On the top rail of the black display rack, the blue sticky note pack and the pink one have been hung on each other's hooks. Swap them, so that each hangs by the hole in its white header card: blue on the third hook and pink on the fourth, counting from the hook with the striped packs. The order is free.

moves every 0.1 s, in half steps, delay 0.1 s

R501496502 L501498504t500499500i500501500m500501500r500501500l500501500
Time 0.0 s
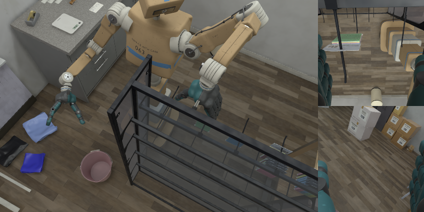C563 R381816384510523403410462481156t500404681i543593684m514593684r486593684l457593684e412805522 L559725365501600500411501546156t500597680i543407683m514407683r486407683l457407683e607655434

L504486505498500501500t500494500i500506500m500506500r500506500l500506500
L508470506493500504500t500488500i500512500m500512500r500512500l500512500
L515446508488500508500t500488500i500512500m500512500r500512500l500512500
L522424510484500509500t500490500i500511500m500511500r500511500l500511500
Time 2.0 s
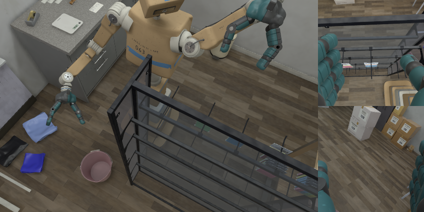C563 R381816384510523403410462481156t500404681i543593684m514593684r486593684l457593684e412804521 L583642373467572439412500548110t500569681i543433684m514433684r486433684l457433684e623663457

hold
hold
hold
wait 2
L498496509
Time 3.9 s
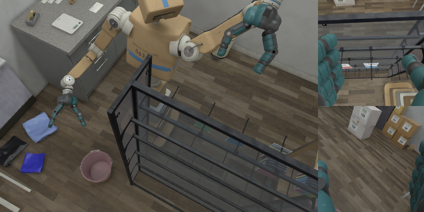C563 R381825384510523403410462481156t500404681i543593684m514593684r486593684l457593684e412814521 L583651373466571438412500548113t500571681i543432684m514432684r486432684l457432684e623672458

R499550502e503544495 L499550504e507548494
R499542502e501542496 L499542504e499542498
R499540504e499542496 L500540506e498540499
R499540504e499542496 L500540506e498538499
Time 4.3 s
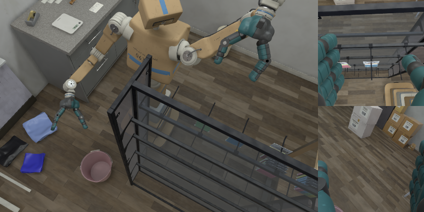C563 R381836384511523403409462481156t500404681i543593684m514593684r486593684l457593684e412823521 L583662373466570438412500548113t500571681i543432684m514432684r486432684l457432684e625683457

R499542504e501542496 L499540504e498540499
R501536502e499540496 L499536504e494534500
R501536502e499542496 L499538504e496536499
R501540502e499542496 L499540504e497540497
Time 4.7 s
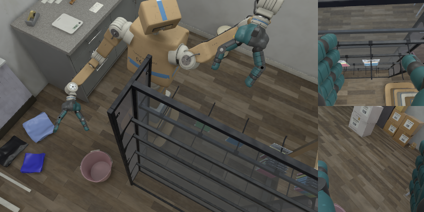C563 R381846384511523403410462481156t500404681i543593684m514593684r486593684l457593684e412835521 L583672373466571438412500548113t500571681i543432684m514432684r486432684l457432684e625695457

R499540502e499542496 L499538504e497540497
R499536502e499540496 L501536504e496536499
R499538502e499540496 L499540504e497538497
R501540502e499542496 L499540504e497540497
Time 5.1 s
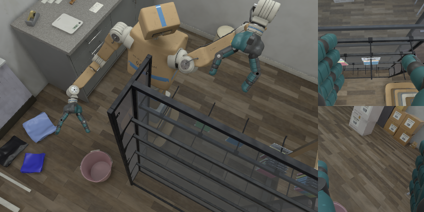C563 R381855384510523403410462481156t500404681i543593684m514593684r486593684l457593684e412844521 L583681373466571438412500547113t500571681i543432684m514432684r486432684l457432684e625704457

R501542502e501544496 L499540502e497540497
R501540502e499542496 L499538502e495538497
R499538502e498542499 L499538504e495538497
R499538502e498542499 L501540504e497540497
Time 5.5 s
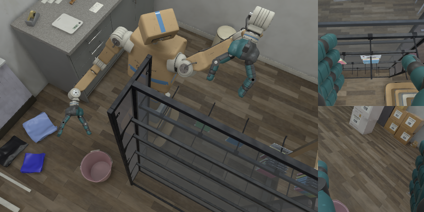C563 R381864384511523403410462481156t500404681i543593684m514593684r486593684l457593684e412851521 L583689373466570438412500548113t500571681i543432684m514432684r486432684l457432684e625711456

R499542504e499542498 L501542504e498542494
R501540502e499542498 L499540504e497540497
R501540502e499542496 L499540504e497540497
R501540502e499542496 L499540504e496540495
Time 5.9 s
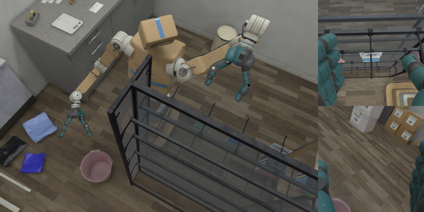C563 R381873384511523403410462481156t500404681i543593684m514593684r486593684l457593684e412860521 L583699373466570438412500548113t500571681i543432684m514432684r486432684l457432684e625721456

R499538502e498542499 L499538504e495538495
R499540502e498542499 L499540504e496540495
R501540502e498542499 L499540504e496540495
R501540502e498542499 L501542502e496542495
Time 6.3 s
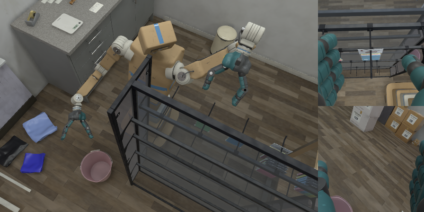C563 R381882384510523403410462481156t500404681i543593684m514593684r486593684l457593684e411870522 L583708373466570438412500547113t500571681i543432684m514432684r486432684l457432684e625730455

R501540502e498542499 L501540502e496542495
R499540502e498542499 L499538504e495540495
R499538502e496542499 L499540504e495540495
R501540502e496542499 L499540504e496542495
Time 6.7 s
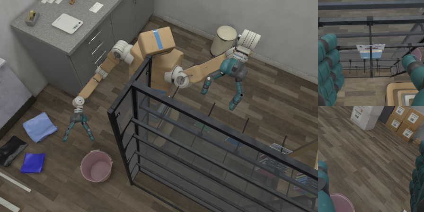C563 R381892384510523403410462481156t500404681i543593684m514593684r486593684l457593684e411879522 L583717373466570438412500547113t500571681i543432684m514432684r486432684l457432684e625740454

R501542502e498542499 L499542504e496542493
R501536502e496542499 L499538504e495540495
R501530502e492540500 L501532504e489534497
R501524502e492534500 L502524506e485526500
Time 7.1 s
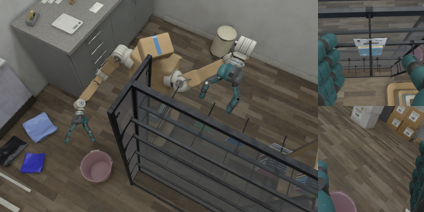C563 R381901384511523403410462481156t500404681i543593684m514593684r486593684l457593684e410888522 L583727373466570438412500548113t500571681i543432684m514432684r486432684l457432684e624750453

R499518502e496524499 L500518506e491518498
R499508502e497514497 L499510504e497512497
L501504504
hold
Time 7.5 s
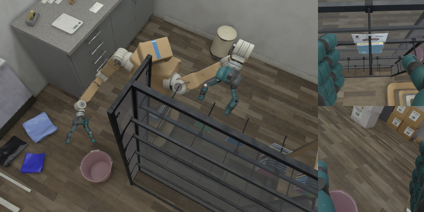C563 R381905384511523403410462481156t500404681i543593684m514593684r486593684l457593684e409894523 L583731374466570438412500548113t500571681i543432684m514432684r486432684l457432684e623755453

hold
hold
L494510493502500499500t500496500i500504500m500504500r500504500l500504500
L489522482505500496500
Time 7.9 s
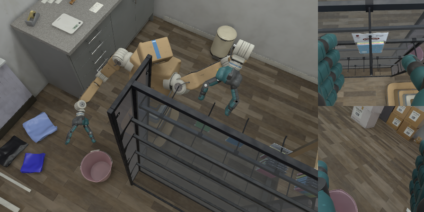C563 R381905384511523403410462481156t500404681i543593684m514593684r486593684l457593684e409894523 L583731374466570438412500547113t500571681i543432684m514432684r486432684l457432684e623756453

L485538469507498496500t500496500i500504500m500504500r500504500l500504500
L481548462509498495500t500497500i500501500m500501500r500501500l500501500
L480552460509500495500t500489500i500504500m500504500r500504500l500504500
L479550462509500495500t500498500i500501500m500501500r500501500l500501500
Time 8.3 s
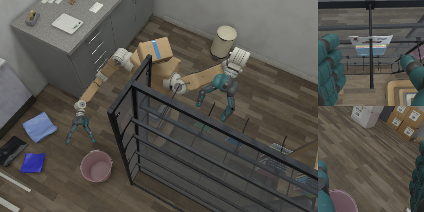C563 R381906384510523403409462481156t500404681i543593684m514593684r486593684l457593684e409894523 L580739367469575441412500547106t500568681i543436684m514436684r486436684l457436684e624757448

L483544470507500496500t500491500i500504500m500504500r500504500l500504500
L485536475505500496500t500503500i500500499m500500499r500500499l500500499
L488526480503498497500
L492520486i500499500m500499500r500499500l500499500
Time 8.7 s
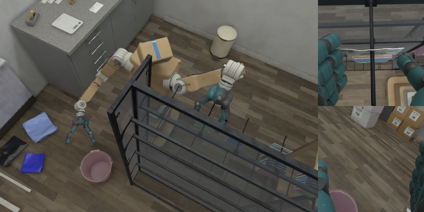C563 R381906384511523403410462481156t500404681i543593684m514593684r486593684l457593684e409894523 L576750359471579446412500547097t500562681i543439684m514439684r486439684l457439684e625759442

L495512495502500499500
hold
hold
hold
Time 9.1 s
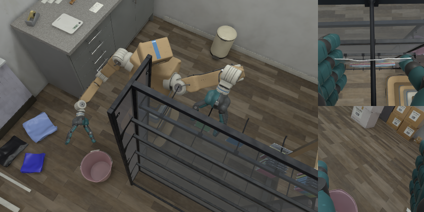C563 R381906384511523403410462481156t500404681i543593684m514593684r486593684l457593684e409894523 L575753357472580447411500546102t500565681i543438683m514438683r486438683l457438683e626760440

Lt500495500i500506500m500506500r500506500l500506500
Lt500489500i500511500m500511500r500511500l500511500
Lt500489500i500512500m500512500r500512500l500512500
Lt500489500i500512500m500512500r500512500l500512500
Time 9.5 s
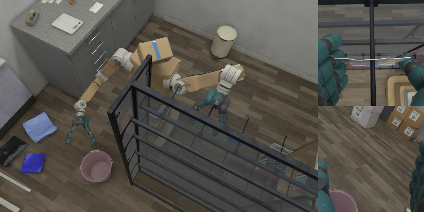C563 R381906385511523403410462481156t500404681i543593684m514593684r486593684l457593684e409894523 L575753357472580447411500546090t500560681i543445684m514445684r486445684l457445684e626760440

Lt500489500i500505500m500505500r500505500l500505500
Lt500496500i500505500m500505500r500505500l500505500
Lt500499500i500501500m500501500r500501500l500501500
Lt500495500i500503500m500503500r500503500l500503500
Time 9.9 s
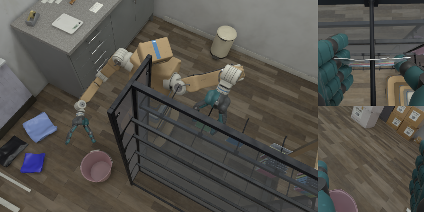C563 R381906385511523403410462481156t500404681i543593684m514593684r486593684l457593684e409894523 L575753357472580447411500546077t500554681i543451684m514451684r486451684l457451684e626760440

Lt500490499i500504500m500504500r500504500l500504500
Lt500489498
Lt500488498i500505499m500505499r500505499l500505499
Lr500506499
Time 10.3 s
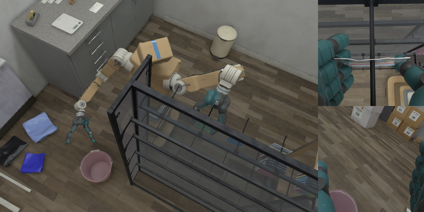C563 R381906384511523403410462481156t500404681i543593684m514593684r486593684l457593684e409894523 L575753357472580447411500546075t500553680i543452684m514452684r486452684l457452684e626760440

Lt500489499
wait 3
L501496502
hold
L501498502
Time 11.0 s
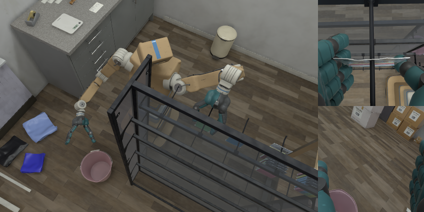C563 R381906385511523403410462481156t500404681i543593684m514593684r486593684l457593684e409894523 L575753357472580447411500546075t500553680i543453683m514453683r486452683l457453683e626760440

hold
hold
L509494518499500496500
L520492534496500493500
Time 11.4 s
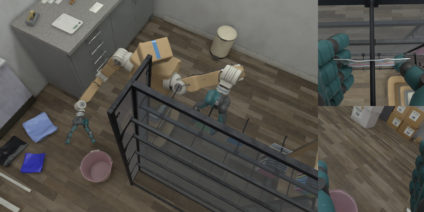C563 R381906385511523403410462481156t500404681i543593684m514593684r486593684l457593684e409894523 L575753357472580447411500546075t500553680i543453683m514453683r486453683l457453683e626760440

L528492546495500489500
L529494550496500487500
L530496554495500483500
L529496552495498483500
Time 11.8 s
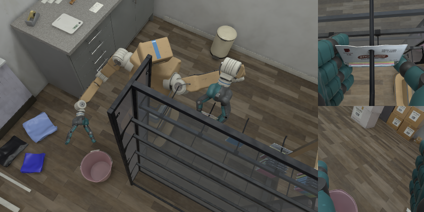C563 R381906385511523403410462481156t500404681i543593684m514593684r486593684l457593684e409894523 L582752368481580443412512546075t500553680i543453683m514453683r486452683l457453683e630764442

L525496543495498483500
L521494536497500482500
L516492529499500484500
L513488525500498485500
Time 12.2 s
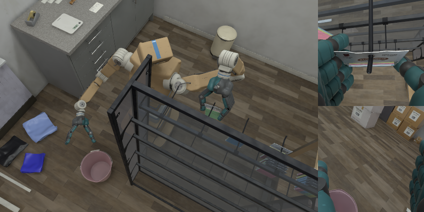C563 R381906384511523403410462481156t500404681i543593684m514593684r486593684l457593684e409894523 L587751375491580440414524545075t500553680i543453683m514453683r486452683l457453683e630764447

L513482530501498489500
L512474536
L513472538502500499500
L510476535
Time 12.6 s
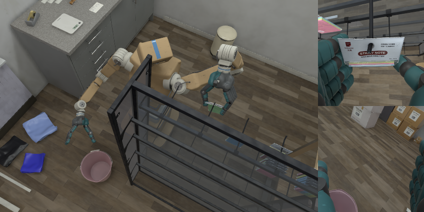C563 R381906384511523403410462481156t500404681i543593684m514593684r486593684l457593684e409894523 L590747381496580441415528544075t500553680i543453683m514453683r486452683l457453683e628761453

L506484521
hold
hold
hold
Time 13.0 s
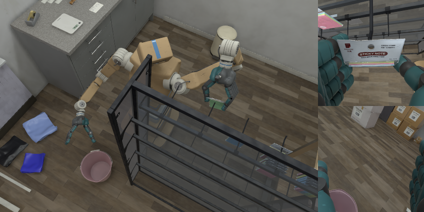C563 R381906385510523403409462481156t500404681i543593684m514593684r486593684l457593684e409894523 L591745384496581441415528544075t500553680i543453683m514453683r486452683l457453683e626759457

hold
hold
hold
R501492502 L501492504
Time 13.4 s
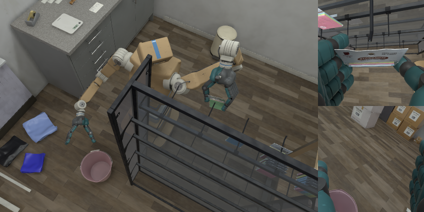C563 R381906385511523403410462481156t500404681i543593684m514593684r486593684l457593684e409894523 L591745384496581441415528544075t500553680i543453683m514453683r486452683l457453683e626759457

R501480502e501486496 L502482506e500484500
R500466500e503472495 L502468506498500501500e504470501
R501454502e504462493 L502456506e501458504
R501448502e501458496 L499448504e493446510
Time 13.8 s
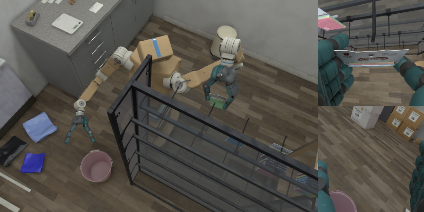C563 R381901384510523403410462481156t500404681i543593684m514593684r486593684l457593684e409891523 L591740384496580441415528544075t500553680i543453683m514453683r486452683l457453683e626756457

R499446502e499456496 L499446504e491444511
R499452502e501458496 L499452502e495450505
R501458502e505462495 L499458502e499456502
R501458502e505462495 L501458502e499456502
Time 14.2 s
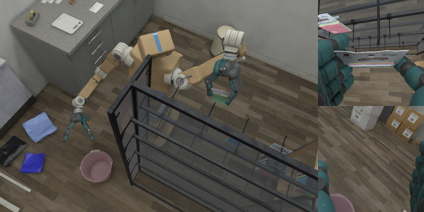C563 R381889384510523403409462481156t500404681i543593684m514593684r486593684l457593684e409879523 L591729384496581441415528544075t500553680i543453683m514453683r486452683l457453683e625743460

R501456502e503460495 L501456504e499454504
R501458502e505460495 L501456504e499454502
R501458502e505462495 L499458502e499456502
R501460502e503462495 L499458502e498456501
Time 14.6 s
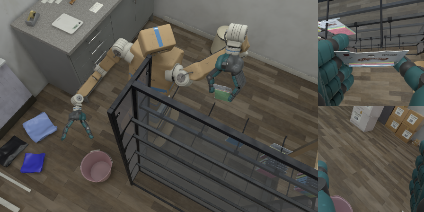C563 R381880384510523403410462481156t500404681i543593684m514593684r486593684l457593684e409871522 L591720384496581441415528544075t500553680i543453683m514453683r486452683l457453683e625733461

R501460502e503462495 L499458502e499456502
R499460502e503462495 L501458502e500458500
R499458502e503460495 L501458502e500458500
R501462502e505462495 L501462502e501458498
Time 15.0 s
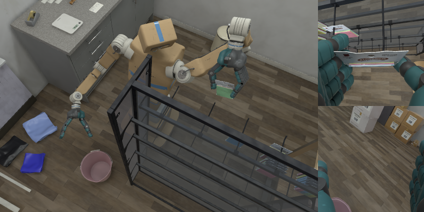C563 R381873384510523403409462481156t500404681i543593684m514593684r486593684l457593684e410864522 L591712384496580441415528544075t500553680i543453683m514453683r486452683l457453683e625726461

R501470502e507464494 L499470502e509466493
R501482502e507476494 L499482502e509480493
R501492502
hold
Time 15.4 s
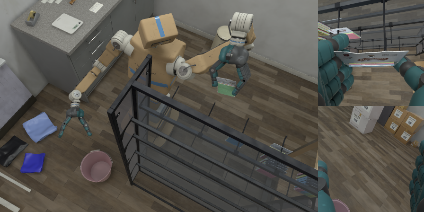C563 R381868384511523403410462481156t500404681i543593684m514593684r486593684l457593684e411857522 L591708384496580441415528544075t500553680i543453683m514453683r486452683l457453683e627720461

hold
hold
hold
L489508512502500501500
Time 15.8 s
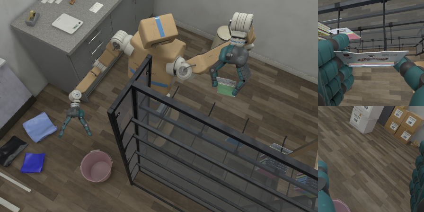C563 R381868384510523403409462481156t500404681i543593684m514593684r486593684l457593684e411857522 L591708384496580441415528544075t500553680i543453683m514453683r486452683l457453683e627720461

L474520520505500505500
L457534531507500510500
L445544539510500514500
L436552545513500515500
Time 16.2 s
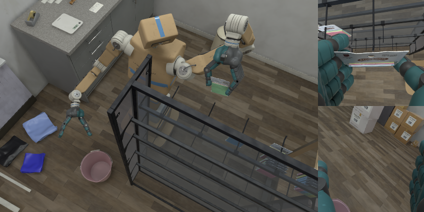C563 R381868384511523403410462481156t500404681i543593684m514593684r486593684l457593684e411857522 L582715389490583445413520545075t500553680i543453683m514453683r486452683l457453683e630723460

L431556549513500515500
L429558549513502517500
L428558548513502517500
L425560544516502518500
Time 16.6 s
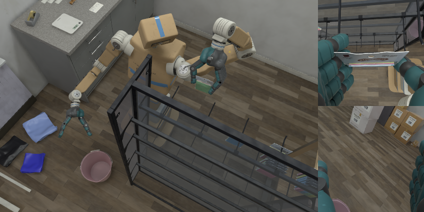C563 R381868384510523403409462481156t500404681i543593684m514593684r486593684l457593684e411857522 L568727398482585451411508546075t500553680i543453683m514453683r486452683l457453683e632727459

L425558542516500518500
L429554535513500517500
L435548529513502515500
L450536521510502514500
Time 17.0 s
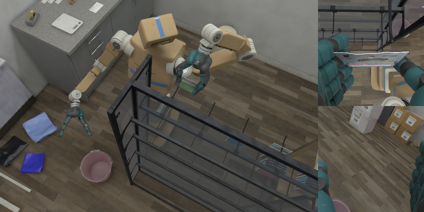C563 R381868384510523403409462481156t500404681i543593684m514593684r486593684l457593684e411857522 L552740406473587459411493545075t500553680i543453683m514453683r486452683l457453683e634729458

L466522512507502510500
L483510507
hold
hold
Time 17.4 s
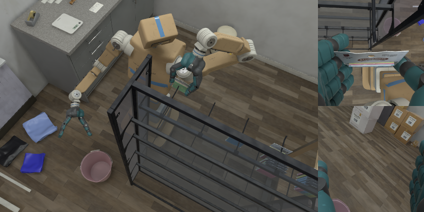C563 R381868384510523403409462481156t500404681i543593684m514593684r486593684l457593684e411857522 L546745408468587462412487545075t500553680i543453683m514453683r486452683l457453683e634729456

hold
hold
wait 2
L502496501
hold
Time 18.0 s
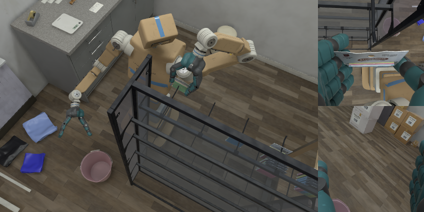C563 R381868384510523403409462481156t500404681i543593684m514593684r486593684l457593684e411857522 L546744408467587463412486546075t500553680i543453683m514453683r486452683l457453683e635730455

hold
hold
L494504500
L488510495500498500500
L488510493
